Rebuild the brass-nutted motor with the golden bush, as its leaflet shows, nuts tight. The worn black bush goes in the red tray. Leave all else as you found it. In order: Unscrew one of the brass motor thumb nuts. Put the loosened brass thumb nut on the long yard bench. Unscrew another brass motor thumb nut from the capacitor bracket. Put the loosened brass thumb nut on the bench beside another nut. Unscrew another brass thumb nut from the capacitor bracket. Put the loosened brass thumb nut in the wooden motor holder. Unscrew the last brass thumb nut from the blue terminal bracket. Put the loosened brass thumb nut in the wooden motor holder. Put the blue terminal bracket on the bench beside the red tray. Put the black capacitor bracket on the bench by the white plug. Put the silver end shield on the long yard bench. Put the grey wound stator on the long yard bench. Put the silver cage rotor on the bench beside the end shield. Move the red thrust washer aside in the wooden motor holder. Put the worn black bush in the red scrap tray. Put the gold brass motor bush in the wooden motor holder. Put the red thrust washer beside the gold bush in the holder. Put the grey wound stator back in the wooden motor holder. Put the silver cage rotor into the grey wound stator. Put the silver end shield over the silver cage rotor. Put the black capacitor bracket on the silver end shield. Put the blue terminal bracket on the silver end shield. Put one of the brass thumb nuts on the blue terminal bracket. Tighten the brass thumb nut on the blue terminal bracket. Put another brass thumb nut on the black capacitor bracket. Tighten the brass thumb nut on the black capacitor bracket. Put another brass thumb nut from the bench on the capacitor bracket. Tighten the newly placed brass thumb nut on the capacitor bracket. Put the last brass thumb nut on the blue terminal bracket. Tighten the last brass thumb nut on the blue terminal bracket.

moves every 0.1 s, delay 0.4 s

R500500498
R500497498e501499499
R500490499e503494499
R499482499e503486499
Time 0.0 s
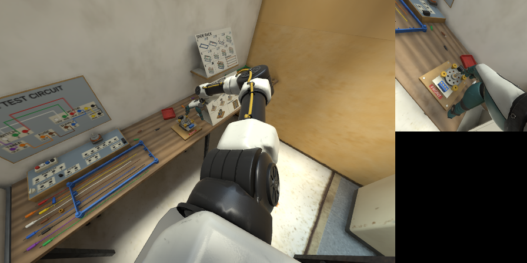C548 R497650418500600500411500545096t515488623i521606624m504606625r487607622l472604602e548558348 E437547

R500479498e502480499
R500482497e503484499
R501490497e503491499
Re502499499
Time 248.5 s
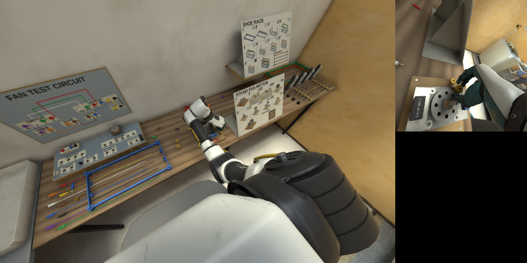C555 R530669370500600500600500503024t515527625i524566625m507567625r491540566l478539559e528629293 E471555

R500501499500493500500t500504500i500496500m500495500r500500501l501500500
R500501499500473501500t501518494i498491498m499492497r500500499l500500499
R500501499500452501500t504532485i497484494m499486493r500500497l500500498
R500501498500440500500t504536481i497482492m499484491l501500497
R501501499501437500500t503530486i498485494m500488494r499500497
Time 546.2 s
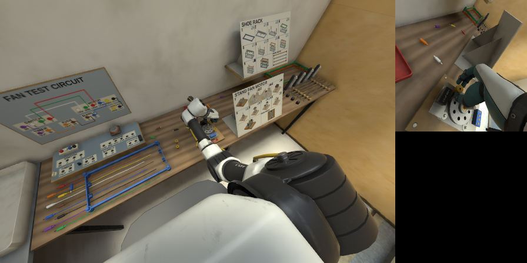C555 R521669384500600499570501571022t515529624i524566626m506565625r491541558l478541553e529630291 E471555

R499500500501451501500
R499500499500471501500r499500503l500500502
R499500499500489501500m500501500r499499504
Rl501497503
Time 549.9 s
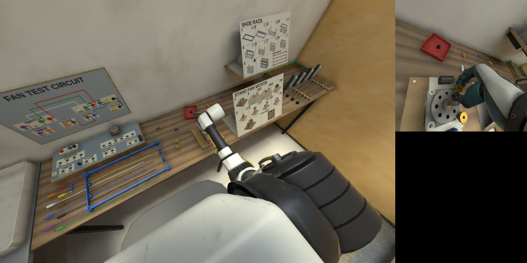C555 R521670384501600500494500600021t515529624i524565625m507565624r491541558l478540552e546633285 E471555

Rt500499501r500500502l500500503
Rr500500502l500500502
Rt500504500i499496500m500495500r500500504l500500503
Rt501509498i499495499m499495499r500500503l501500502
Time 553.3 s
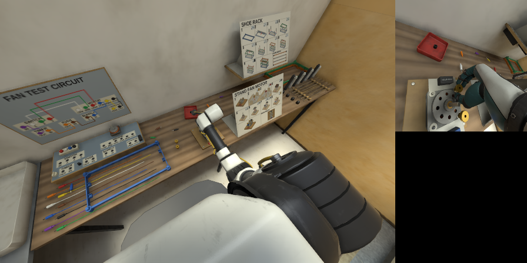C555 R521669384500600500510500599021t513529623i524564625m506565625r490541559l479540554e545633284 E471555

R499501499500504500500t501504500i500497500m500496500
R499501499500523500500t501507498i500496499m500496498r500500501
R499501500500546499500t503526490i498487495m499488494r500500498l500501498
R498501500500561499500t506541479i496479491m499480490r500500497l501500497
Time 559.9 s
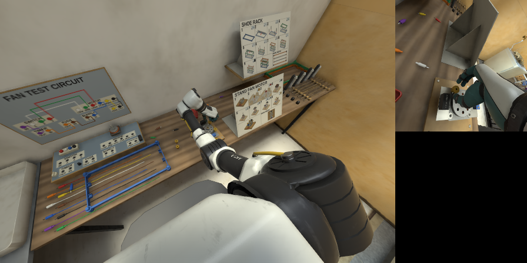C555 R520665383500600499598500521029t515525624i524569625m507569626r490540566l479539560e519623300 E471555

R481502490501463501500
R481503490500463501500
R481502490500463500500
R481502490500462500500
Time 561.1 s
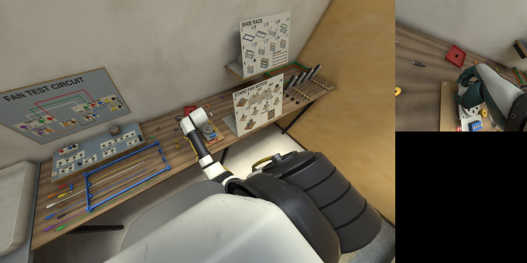C555 R499666373500600500491500600030t515524624i524569625m507569626r490540566l479539560e528635276 E471555

R481502490499462501500
R482502491499463501500
R482502491499463500500
R481502491500463500500
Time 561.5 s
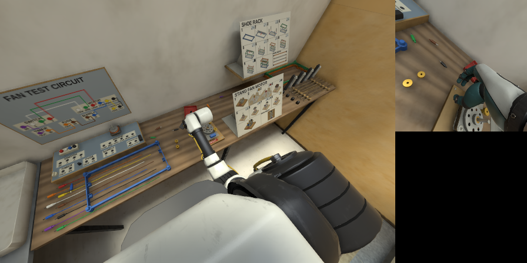C555 R491667370501600501443500582030t515524624i524569625m507569626r490540566l479539560e532635277 E471555

R481502490499462500500
R481502490499462500500
R481502491499463500500
R481503491499463501500
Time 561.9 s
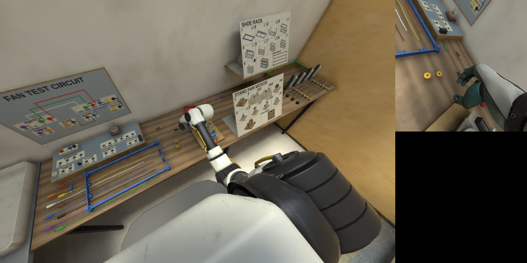C555 R484667366500600501410500544030t515524624i524569625m507569626r490540566l479539560e534633284 E471555

R481503490499463501500
R482508491500464500500
R483517492500467500500
R487523493500474500500
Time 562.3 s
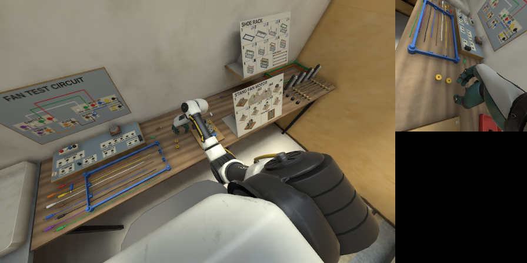C555 R477668362500600501400500493030t515524624i524569625m507569626r490540566l479539560e528629293 E471555

R493522495500485500500
R497516497
hold
hold
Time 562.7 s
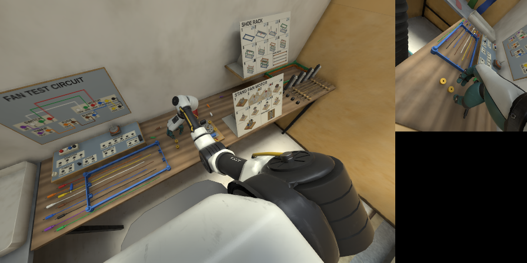C555 R470671359500600500415500447030t515524624i524569625m507569626r490540566l479539560e517621302 E471555

hold
hold
R500501500
hold
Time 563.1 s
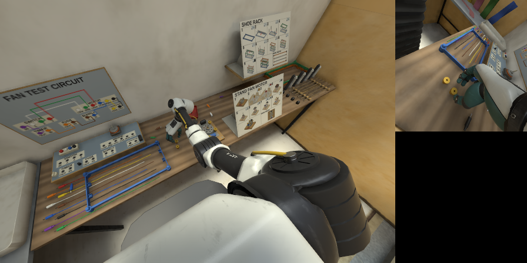C555 R468678358500600500423500436030t515524624i524569625m507569626r490540566l479539560e513617304 E471555

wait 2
R500505499
R501509500
R501514500500499499500
R500516500
R499514499
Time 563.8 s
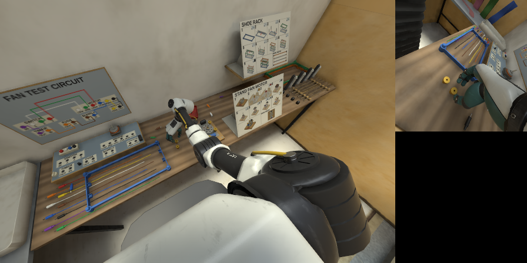C555 R468678358500600500423500436030t515524624i524569625m507569626r490540566l479539560e513617304 E471555

R500510499
R500506499
hold
hold
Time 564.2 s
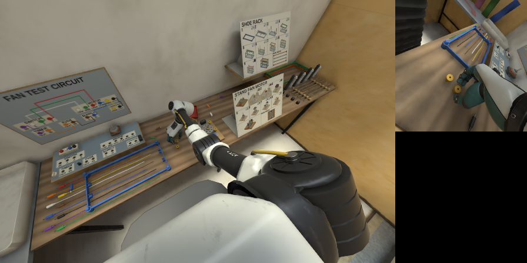C555 R468683358500600500424500435030t515524624i524569625m507569626r490540566l479539560e512616306 E471555

hold
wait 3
Rt500506500i500495500m500494500
hold
Ri500495500m500494500
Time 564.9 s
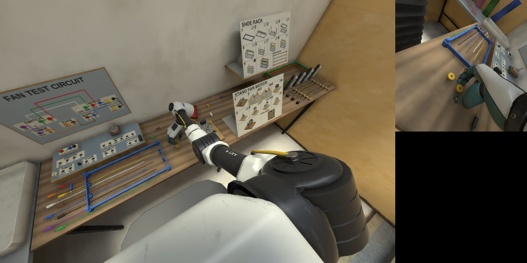C555 R468685358500600500424500435030t515524624i524569625m507569626r490540566l479539560e511615306 E471555

Rt501504499i499497499m499497499
Rt502519494i498490497m499490496r500500498l500500498
Rt501505499i499497500m500496499r499500500l501500500
Rt501512496i499493498m500493497r500500498l500500498
Rt502521492i498488496m499489495r500500497l500500497
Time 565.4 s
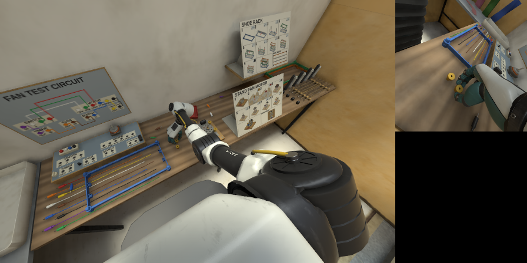C555 R468685358500600500424500435018t515530624i524564625m507563626r490540566l479539560e511615306 E471555

R500498500t501519493i499489496m499490495l501500497
R502492500t501517494m500491497r500500497l501501498
R510487504500499500500t500516495i499490497m500492497r500500497l501501498
R523484510500498500500t500515495i498491497l500500498
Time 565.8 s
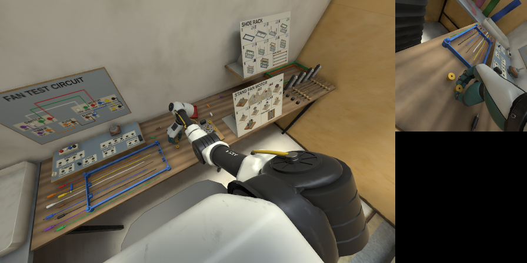C555 R468685358500600500424500435014t516533624i523563625m506561625r490540565l479539558e511615306 E471555

R536482516500497500500t500513496i498492498m500493497r500500497l500500498
R544480520500496500500t500511497i499494498m500494498l500500498
R548479521500495500500t500509497m500495498r500501498l500501498
R548479522500495500500t500508498i499495499m500496499r500501498
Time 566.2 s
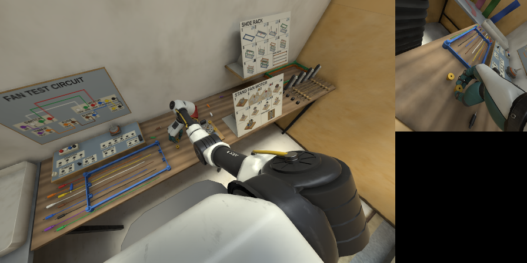C555 R471682359500600500424500435013t515533623i524562625m506560625r490540561l479540555e513616306 E471555

R547480521500495500500t500507498i499496499m500497498l500501499
R544481520500496500500t500506498r499501499l500501499
R536484516500497500500t500506499i499497499m500497499
R525489510500498500500r499502499
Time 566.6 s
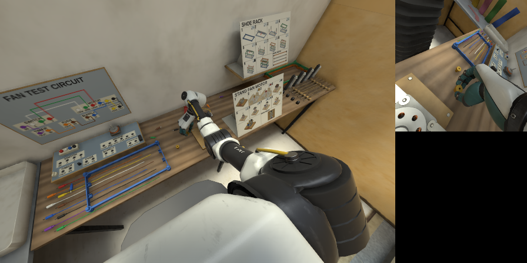C555 R488673367500600500428500430013t515532624i524562625m506560625r490541558l479541552e522615311 E471555

R514494506t501509498i499495499m500496499
R506498502500499499500i499496498
Rt500506498i500497499m500497499
Rt500504499i500498499m500498499r500500501
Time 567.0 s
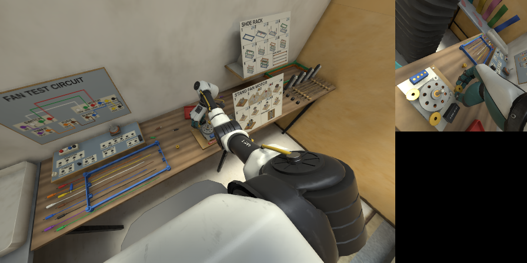C555 R504666375500600500432500427015t515532624i524562625m506560625r490541557l478542551e531610318 E471555

Rt500503499m500499499l500499501
Rr500499502l501499502
Rt500504499m500498499
Rt500507498i499496499m500497499
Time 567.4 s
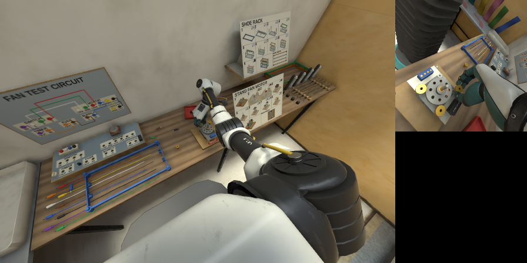C555 R507665376500600500433500426015t515532624i524562625m506560625r490543556l478542551e533608320 E471555

Rt501509497m500496498r500501499l500501499
Rt501510497i499495499r500501498
Rm500495498
Rt501511497i499493498m500494498l500500499
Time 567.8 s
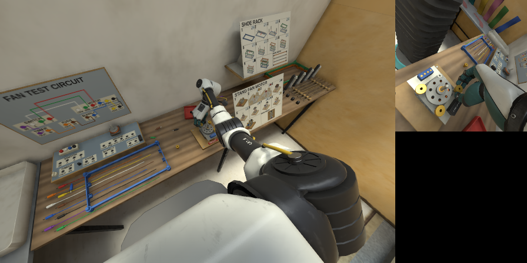C555 R507665376500600500433500426015t515531624i524562625m506561625r490542558l479541553e532608320 E471555

R499503498
R498506498
R498507498t501510497i499494498m500495498r500501499
R499506499t501509497
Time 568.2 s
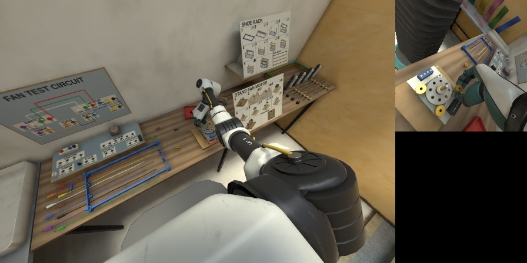C555 R507665376500600500433500426014t515533624i524562625m506561625r490543557l478542552e532608320 E471555

R499504499t500508498i499495499m500496499
hold
R499501499
Rt501508498
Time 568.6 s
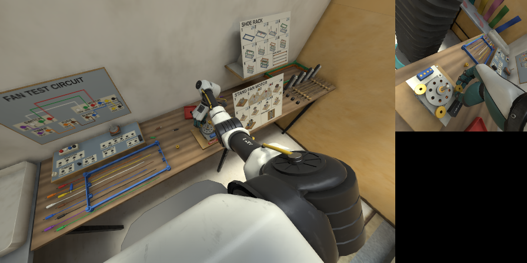C555 R507667376500600500433500426014t515532624i524562625m506560625r490543556l478542551e532608320 E471555

Rt501507499i499497499m500498499
R500500499t501504499i500499499m500499499r500499501l501500501
R501500500500501500500t501503499r500499502l501499502
R501500500500512500500r500499503l501499503
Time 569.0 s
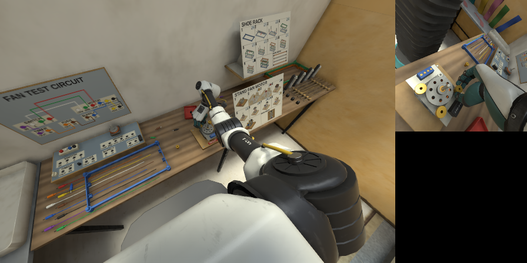C555 R506668376500600500433500426014t514531624i524561625m506560625r490543556l478542551e532608320 E471555

R501501499500529500500r500499503
R501501499500543500500t501507499i499496499m500496499
R501501498500552500500t501512497i498493498m500494498r500500499
R500502498500556500500t502518494i498490497m499490496l500501499
R500502498501558500500t502515495m499491496r500501497l500501498
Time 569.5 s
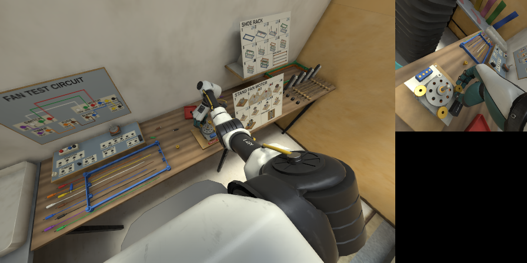C555 R507668376500600500425500434015t515531624i524562625m506561625r490542559l479541553e533609319 E471555

R500502498501559500500t503512496i499493498m500493497
R499502498501559501500t503509498i499494499m500495498l500500498
R499503498501558501500t503508498i499495499r500501499
R499502498501551500500t502507498m500496498
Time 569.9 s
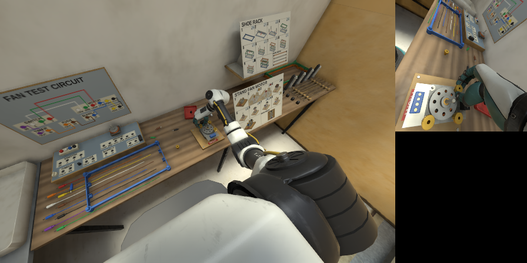C555 R507668376501600500400501498013t514533624i524562625m506560625r490542558l478541553e549621306 E471555

R499502498500531500500t502505499i499497499m500497499
Rt502503499m500498499r500499500l501500501
Rt503502499i500498499r500499502l501500502
Rl501499502
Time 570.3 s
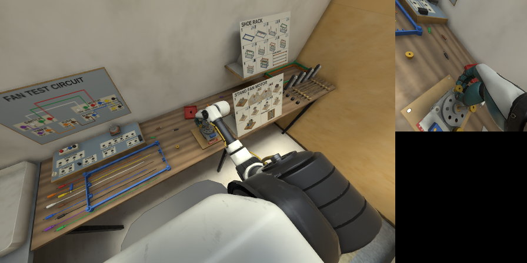C555 R507668376500600500428500569014t514532624i524562625m506560625r490543556l478541551e554630289 E471555

R499502498500500499500t502504499
Rt501502500i499499500m500499500
R499502499500498499500t500499500i499500500m500501500r500500499l500501499
R500502499500483500500t500497500i500502500m500503500
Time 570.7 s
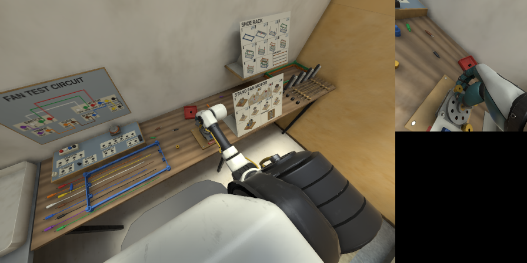C555 R507668376499600500442500581015t514531624i524562625m506561625r490542558l479541552e550633283 E471555

R500502499500463500500t500496500i500503500m500503500
R500501500500449500500t500498500m500502500r500500499
R500500500500444500500
R500499501500442501500
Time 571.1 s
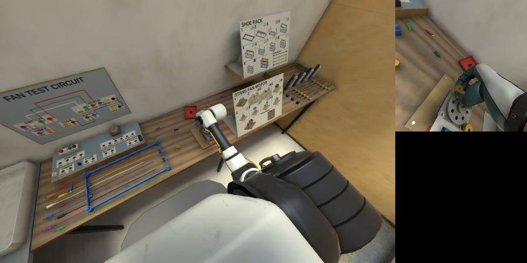C555 R507669376500600500439500580017t514531624i523563625m506562625r490542558l479541553e549633284 E471555

R500499501500441501500
R499499501499442501500
R498499500499446501500m500502500r500500501l500499501
R498499500500450501500
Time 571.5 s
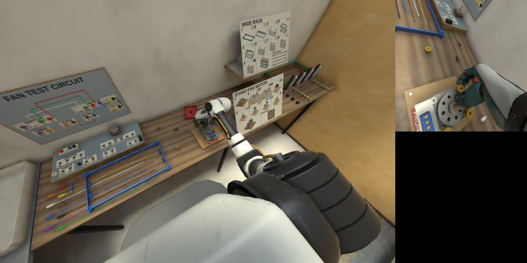C555 R507669376501600500403501524021t514529624i523566625m506565625r490542557l479541552e555627295 E471555

R499499499500458500500r500499502l500499503
R499499499500475500500t500499501i500501500l500499504
R499499499499490499500t501499501r500497504
Rr500497504l500500503
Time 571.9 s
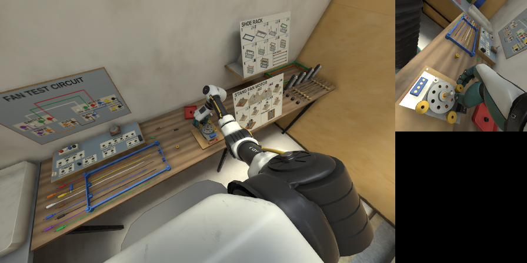C555 R507669376500600500413500450022t514528624i523566625m506566625r490542557l478541552e542616312 E471555

hold
Rt500503500i500498500m500497500r500501504l501499503
Rt501509498i500497499m500496499l501499502
R500500499501502500500t500502500i500499500m500498500
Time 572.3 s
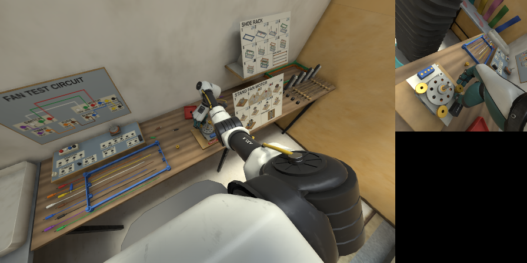C555 R507669376500600500433500426024t515527625i523566625m506567625r491540561l478540556e532607320 E471555

R500501499501514500500t501511497i499495499m500495498
R500501499500531500500t503527489i498487496m499488494r499501498l500501498
R500501498500544500500t505540479i497480492m499481490r500500497l501500497
R500500498500551500500t505536481m499484492l501500497
